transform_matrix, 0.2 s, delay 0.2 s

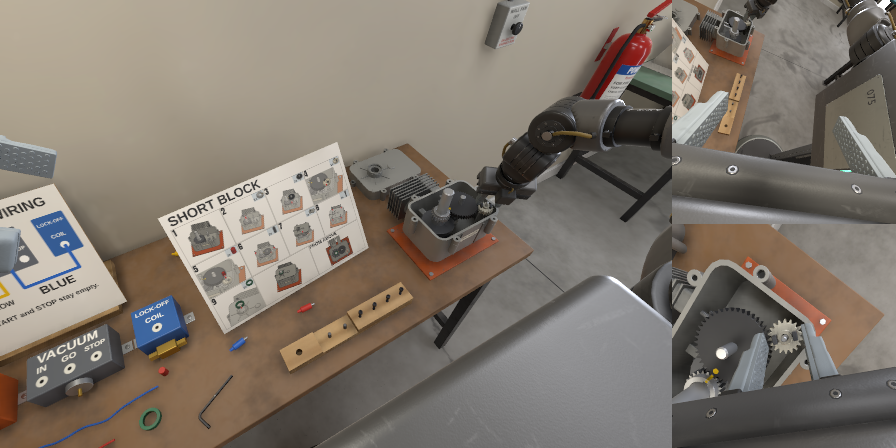R 447 -642 147, 27 -20 -94, -62 -78 -1, 36. L 332 68 604, -13 -81 -57, -96 -3 26, 110. Base. Camera 118 -36 744, 57 -30 -77, -47 -88 0
right matrix: 0.734 -0.622 0.272 0.447 -0.589 -0.783 -0.203 -0.642 0.339 -0.011 -0.941 0.147; gripper: 0.036
left matrix: 0.227 -0.965 -0.132 0.332 -0.580 -0.025 -0.815 0.068 0.783 0.261 -0.565 0.604; gripper: 0.110
base: 0.000 0.000 0.000

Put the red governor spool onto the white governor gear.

right matrix: 0.779 -0.565 0.272 0.451 -0.532 -0.825 -0.190 -0.607 0.332 0.003 -0.943 0.222; gripper: 0.032
left matrix: 0.227 -0.965 -0.131 0.332 -0.579 -0.026 -0.815 0.069 0.783 0.261 -0.565 0.604
